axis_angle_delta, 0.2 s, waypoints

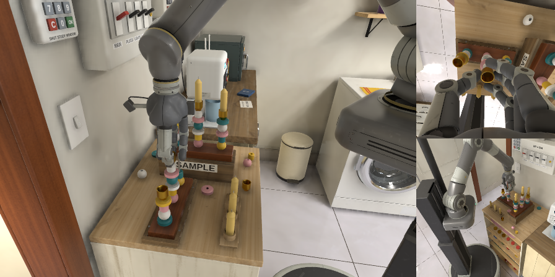R 450 415 193, 0 0 -100, 71 -71 0, 22, tips 0 -20 176, 30 8 175, 0 26 179, -30 7 175. Base. Camera -44 728 564, 65 -59 -48, -66 -75 2

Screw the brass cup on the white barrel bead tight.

position: 0.2 0.1 0.0; rotation: 0.00 0.00 -1.00 27.0; gripper: 0.7; thumb: 0.0 1.0 -0.4; index: 0.0 0.1 0.0; middle: 0.0 -1.8 -0.5; ring: 0.0 0.1 0.0
base: 0.0 0.0 0.0
